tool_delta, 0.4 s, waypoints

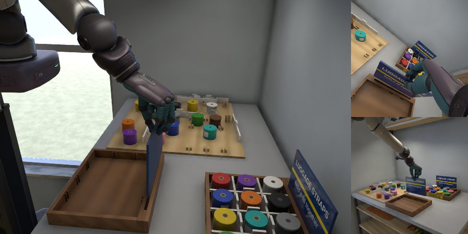R -38 279 559, 0 100 1, 100 0 -9, 1, tips 15 38 124, 24 54 125, 7 54 125, -10 41 59, -22 41 54. Base. Camera 455, 1 41 91, 100 -2 0

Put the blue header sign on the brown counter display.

R483493515500499500499t502507498i499497499m500496498r500501499l500500500
